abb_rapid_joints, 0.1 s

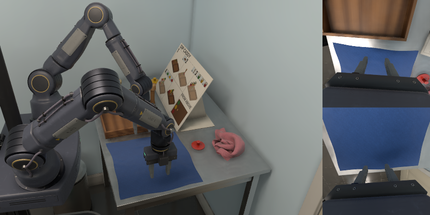R joints 1 44 10 101 -40 45 -60, 473 -155 65, 0 0 -100, 99 13 0, 50. L joints -9 44 6 107 -38 41 -37, 440 106 65, 0 0 -100, 99 13 0, 50. Torso joints 574. Base. Camera 323 -946 900, 15 81 -56, 98 -17 2
T_ROB_R: MoveAbsJ [0.9,44.5,9.9,100.9,-39.8,45.0,-59.9], vmax, fine, tool0;
T_ROB_R: g_MoveTo 50.2;
T_ROB_L: MoveAbsJ [-8.7,44.2,6.3,106.5,-38.5,40.8,-37.3], vmax, fine, tool0;
T_ROB_L: g_MoveTo 50.2;
Set_torso [574.2];
Set_base [0.0,0.0,0.0];

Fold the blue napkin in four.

T_ROB_R: MoveAbsJ [1.2,49.3,7.7,100.2,-42.2,40.5,-58.4], vmax, fine, tool0;
T_ROB_L: MoveAbsJ [-8.8,49.3,3.7,106.2,-41.2,35.7,-35.2], vmax, fine, tool0;
